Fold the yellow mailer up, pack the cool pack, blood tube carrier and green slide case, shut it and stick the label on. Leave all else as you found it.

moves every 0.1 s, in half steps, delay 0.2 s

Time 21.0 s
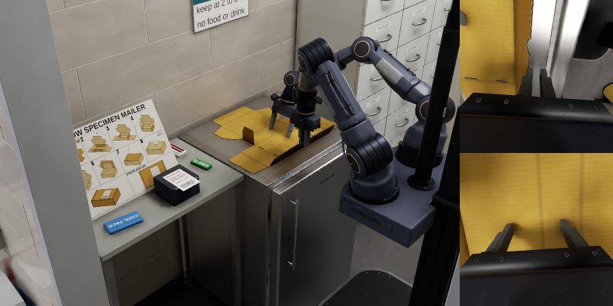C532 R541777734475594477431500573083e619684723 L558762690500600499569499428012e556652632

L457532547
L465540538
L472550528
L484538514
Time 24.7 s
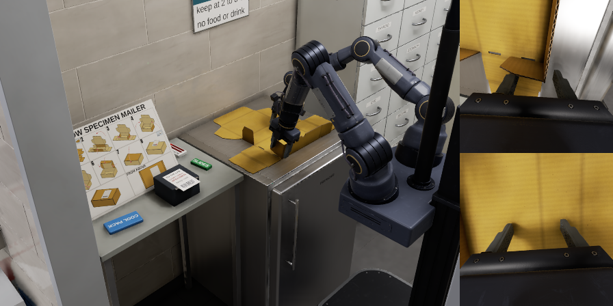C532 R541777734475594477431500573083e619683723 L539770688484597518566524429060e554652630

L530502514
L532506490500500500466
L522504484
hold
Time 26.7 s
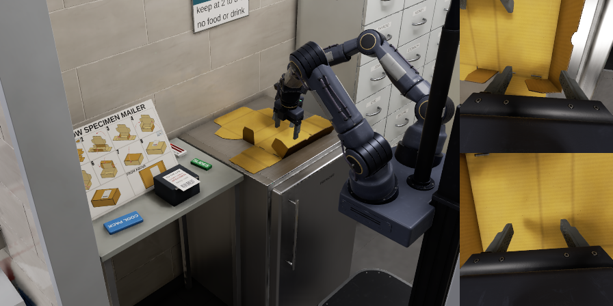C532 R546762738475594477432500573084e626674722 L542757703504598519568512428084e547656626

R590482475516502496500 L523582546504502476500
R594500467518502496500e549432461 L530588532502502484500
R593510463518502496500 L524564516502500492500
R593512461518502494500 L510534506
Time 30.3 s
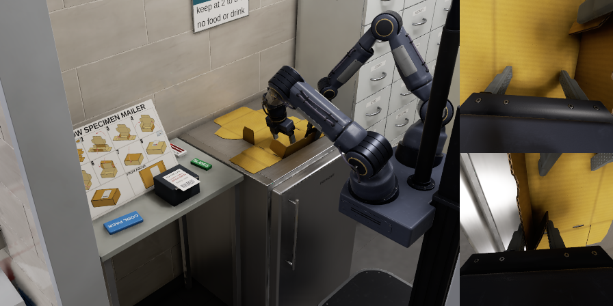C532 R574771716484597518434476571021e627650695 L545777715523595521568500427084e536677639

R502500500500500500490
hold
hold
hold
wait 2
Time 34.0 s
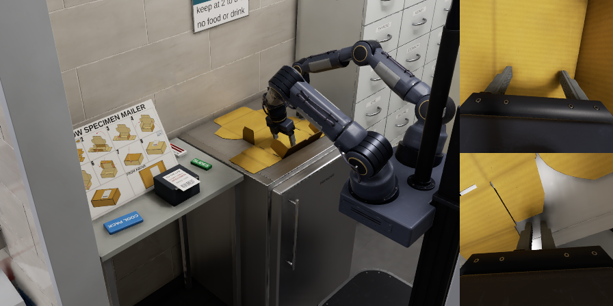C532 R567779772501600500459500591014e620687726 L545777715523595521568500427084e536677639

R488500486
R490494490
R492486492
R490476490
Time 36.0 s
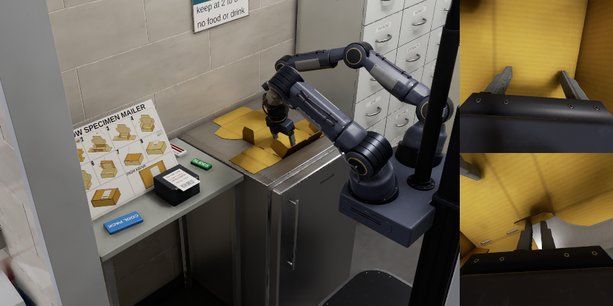C532 R546770753501600500459500591014e609687715 L545777715523595522568500427084e536677639

R494530494
R498508498
R500468500
R502428500500498500540
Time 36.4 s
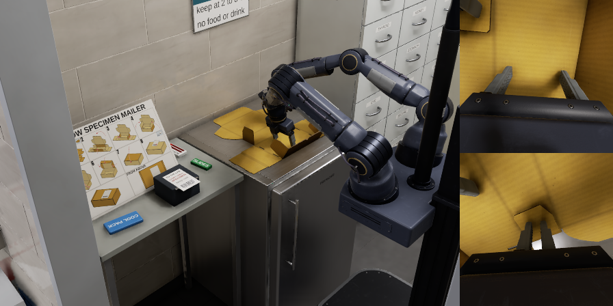C532 R544776751501600500459500591014e607691714 L545777715523595522568500427084e536677639

R510412504498490500540
R520422508494482498540
R530448516492476496540
R536472518492472494540
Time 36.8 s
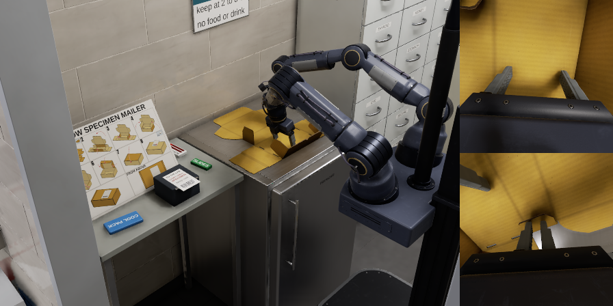C532 R545763751501600499454501589025e610683714 L545777715523595522568500427084e536677639

R538484517492470494540
R534488516492470494540
R522494510494482496540
R510498504498494498528
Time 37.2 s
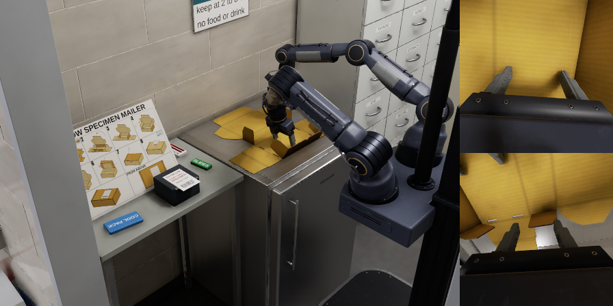C532 R552756755506600494437508577075e613683717 L545777715523595521568500427084e536677639

hold
R500500498500500500500
hold
hold
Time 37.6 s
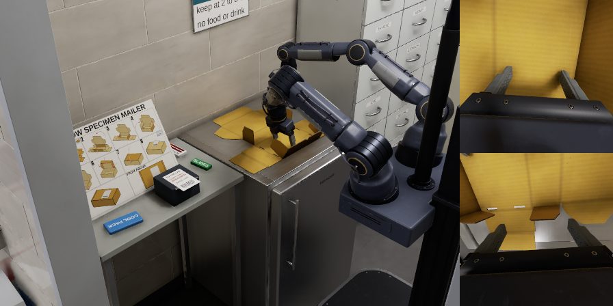C532 R554756756507599492433511573110e614683718 L545777715523595521568500427084e537677639

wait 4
R500500502
hold
hold
R502500498
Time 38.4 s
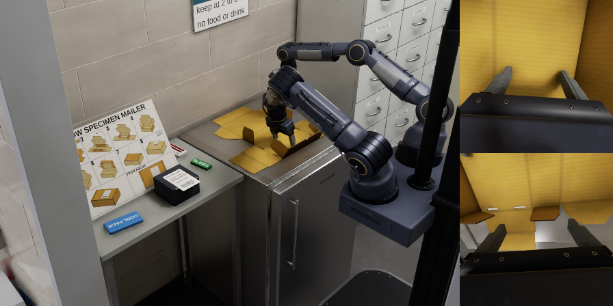C532 R553756756507599492433511573110e613684718 L545777715523595521568500427084e537677639

R502504498
R502522500
R502542500
R502552500
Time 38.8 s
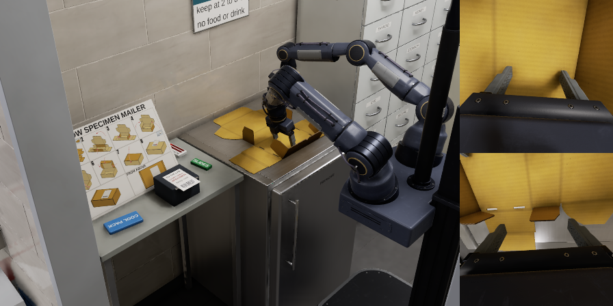C532 R553757755507599492433511573110e613684718 L545777715523595521568500427084e536677639

R502548500
R506536496
R510516492
R512492488
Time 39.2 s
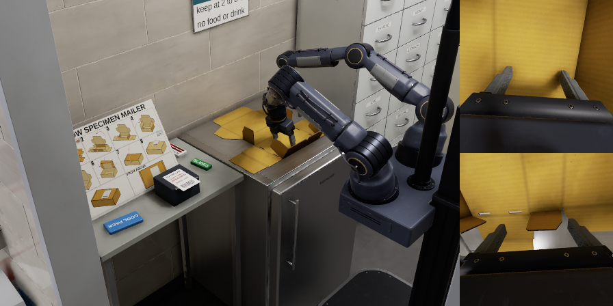C532 R554767755508599492433511573110e613687719 L545777715523595521568500427084e537677639

R516474482
R522466476
R530464470
R537470459496500496500
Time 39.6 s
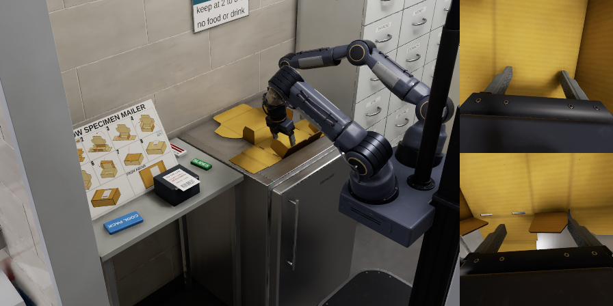C532 R556765753507599493433510573110e616680718 L545777715523595521568500427084e537676639

R541478453494498494500
R541492453492498492500
R539504457490500492500
R537516459492500492500
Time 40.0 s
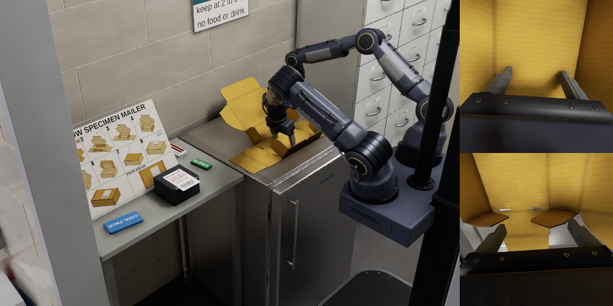C532 R563759745508599492433511573110e622669715 L545777715523595521568500427084e536677639

R534526466
R526534474502498500500e506486490
R520540482508498506492e506484488
R512536490504500502500
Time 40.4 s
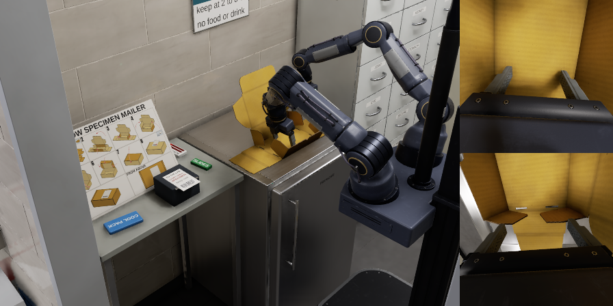C532 R569759739508599491433511573109e627663713 L545777715523595522568500427084e536677639

R506534498498500496484
R502534500
R500536502500500498476
R500532502
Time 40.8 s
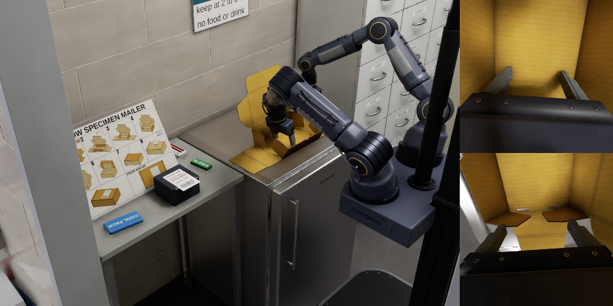C532 R570760738503600496432505573102e628661712 L545777715523595522568500427084e536677639

R500530502502500500494
R498532502504500502500
R498530502506498504500
hold
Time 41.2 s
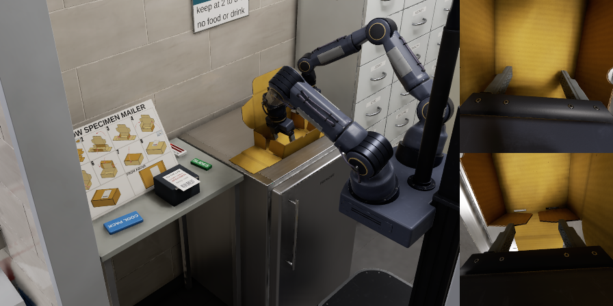C532 R569761739501600498433502574076e628661712 L545777715523595522568500427084e536677639

hold
hold
R506530498498500496484 L496484486496500504500
R504532498 L484442474492500508500
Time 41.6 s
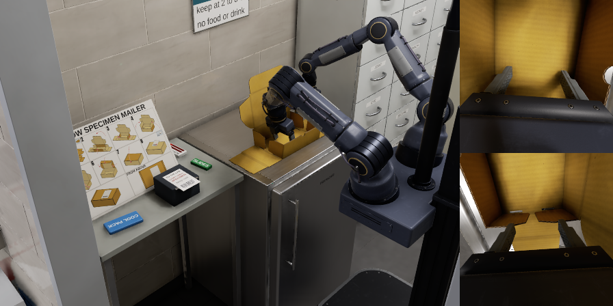C532 R568761739498600501432498573076e628660711 L545777715523595522568500427084e536677639

L476408472494500508500
R506532498 L474404468492498508500
L467426462492486506500
L459450457492474504500
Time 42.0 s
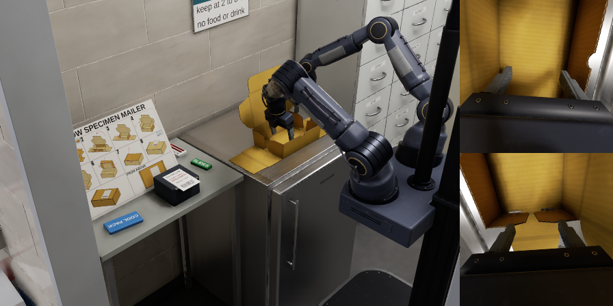C532 R567761739498600501432497573064e628660711 L541764710518597517568500427084e540666632

L455478455492468502500
L457496457492466502500
L459506459494464502500
L459506461494466500500
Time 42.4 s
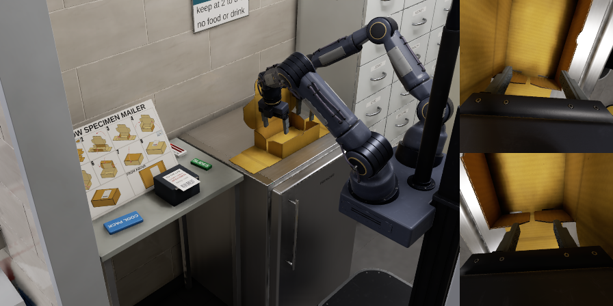C532 R568762739498600501432498573059e628660711 L533755701512598514581498442084e542660625

L459506459494466500500
L459506459494464500500
L459504461494464500500
L457504459494464500500
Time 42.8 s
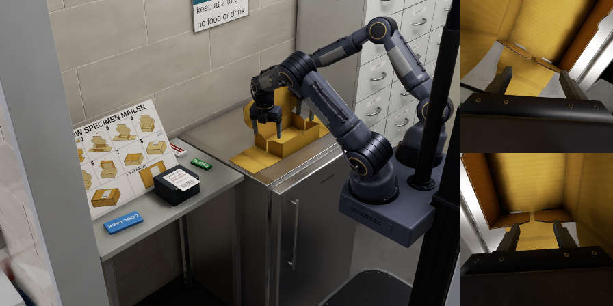C532 R568762739498600501432498573059e628660711 L524756692508599513594497465084e542657621

L459506457494464502500
L461506459494464502500
L459506461494466500500
L459506461494466500500
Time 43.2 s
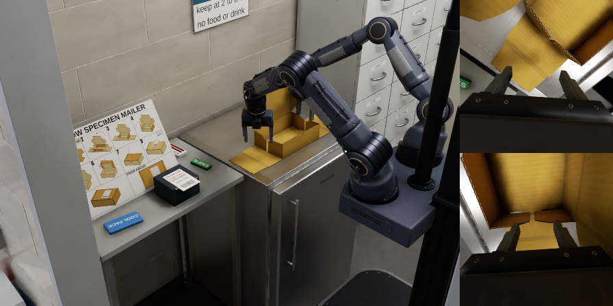C532 R568762739498600501432498573059e628660711 L515758682505599510600496492084e542656618

L457510461494464500500
L458514465494464502500
L454520467494464502500
L456522471494466500500
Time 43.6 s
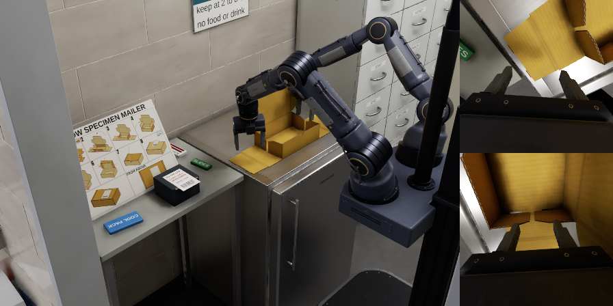C532 R568762739498600501432498573059e628660711 L506759674503600507598496519084e541657617

L452528471494464500500
L450532473494464502500
L452534475494466502500
L456530477494468500500
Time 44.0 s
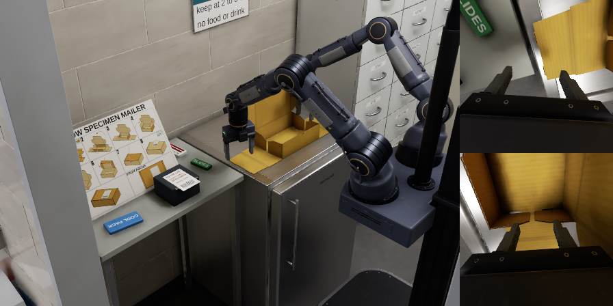C532 R568762739498600501432498573059e628660711 L495765667501600503590498544084e538661620

L472518484496478500500
L492506496
hold
hold
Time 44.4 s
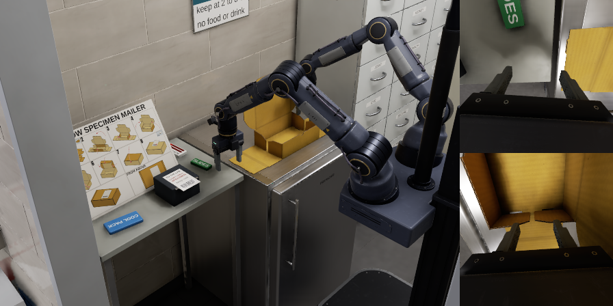C532 R568762739498600501432498573059e628660711 L488770663500600500579500561084e535665622

hold
hold
L500500502
hold
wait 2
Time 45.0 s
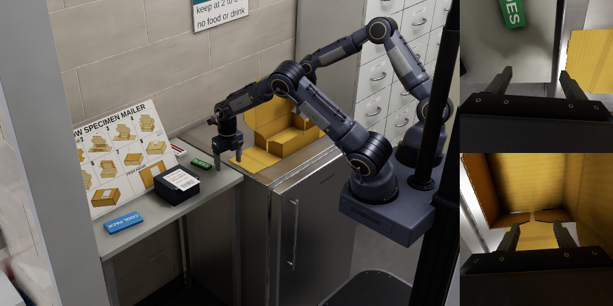C532 R568762739498600501432498573059e628660711 L488770663500600500580500561084e535665622

L500520502
R502524500 L500540504500502500500
L500542504
L500532502
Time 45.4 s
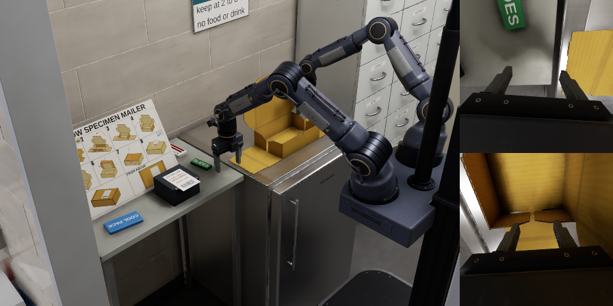C532 R567762739498600501432498573059e628660711 L488774664500600500580500560084e533668623

R504524500498500496500 L502518502
L504508502
L506502504
L508502506
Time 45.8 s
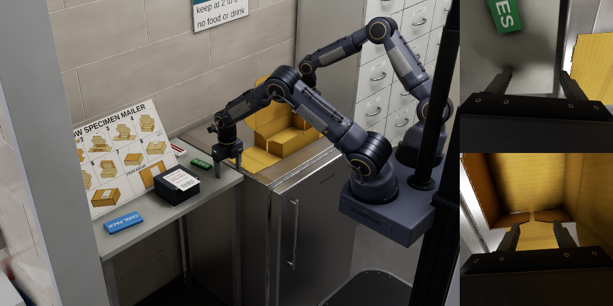C532 R567762739498600502432497573059e628660711 L488779664500600500580500560084e532670624

L512502510500500500503
L514500512
L512496510
L506490506502500502500
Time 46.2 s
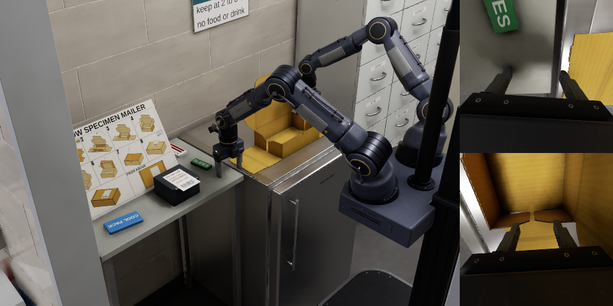C532 R567762739498600502432497573059e628660711 L489779665500600500580500560084e533670625

L506486508512500510500
L508480508524500520500
L512472508528496522500
L516466510526492520500
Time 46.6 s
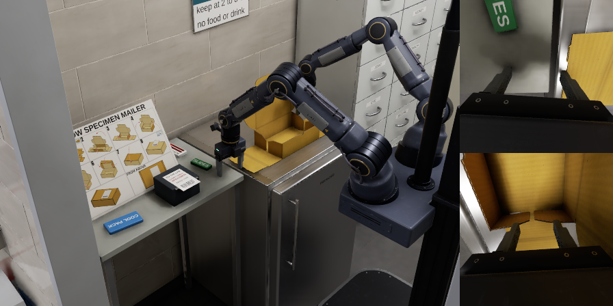C532 R567762739498600502432497573059e628660711 L489777665492599508580502561086e535665622

L524456514518484510500
L532444518510480500500
R506524500 L542428531504486496500
L549420541502496498500
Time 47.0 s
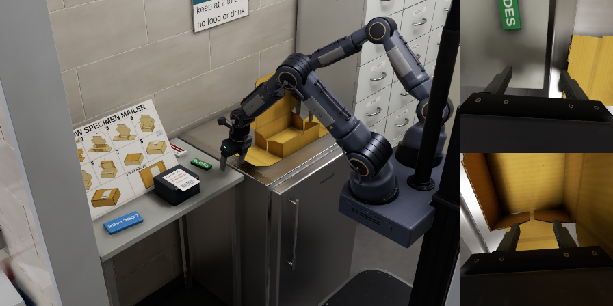C532 R567762739498600502432497573059e628660711 L493768666482597518572500569086e542655617

L549432543502502500500
L545452541500504500500
L541460539500504500500
L543462541500504502500
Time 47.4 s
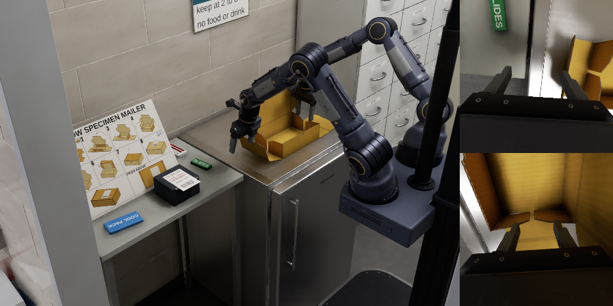C532 R567762739498600502432497573059e628660711 L502754675483597519572499569087e551648617

L557470553
L575482567
L581502573
L575522567
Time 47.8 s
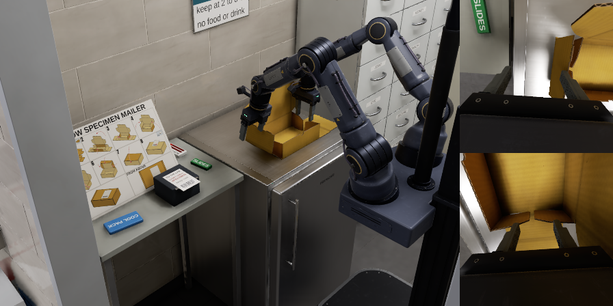C532 R567762739498600502432498573059e628660711 L514747686482596519573500568087e558646621

L563540555
L551550545
L532554528
L516550514
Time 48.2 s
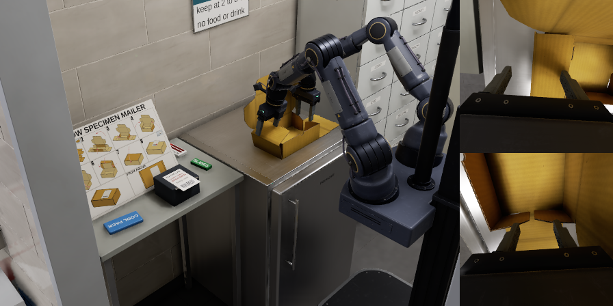C532 R567762739498600501432497573059e628660711 L527755699482596519573500568087e563649632

L504530502
L500512498
hold
hold
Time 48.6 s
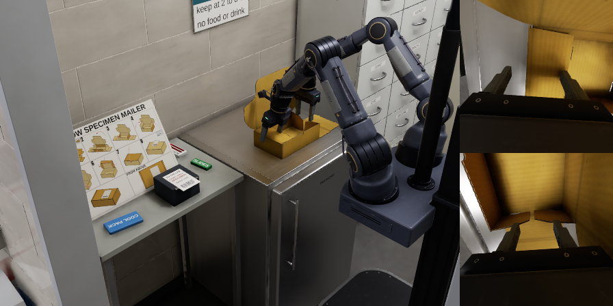C532 R567762739498600501432497573059e628660711 L529762701482596519573500568087e563652637

L496518502502500502479
L490534506504500506460
L486536510508500510460
L488530512512500512460
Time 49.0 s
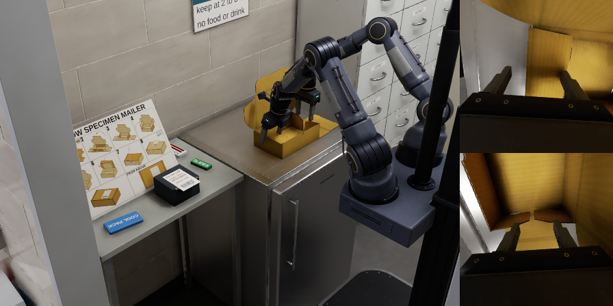C532 R567762739498600502432497573059e628660711 L528765701481596521573500568087e563653639

L484526510516500514460
L482522506518500516460
L482518504518500518462
L484514504518500520460
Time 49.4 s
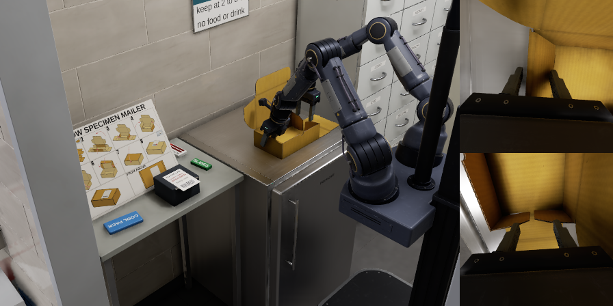C532 R567762739498600501432498573059e628660711 L525771703472591531573499568047e566655644

L486506502514500514500
L490500498
L492502496502500502500
L492506492
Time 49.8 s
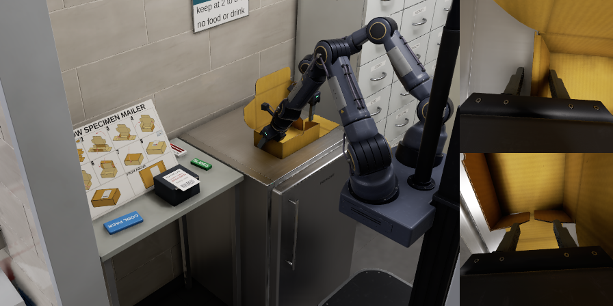C532 R567762739498600501432497573059e628660711 L523773705464584541574499567030e572657650

L496514492
L498524496496498502493
L504532498496500502500
L504536500
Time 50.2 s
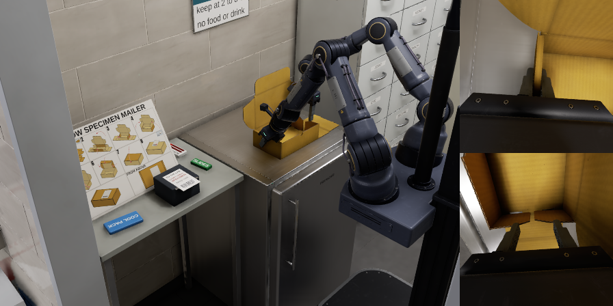C532 R567762739498600501432497573059e627660711 L522773704463583541573499568009e573658651

L504536498
L500526502
L500530502500500500504
L500532502
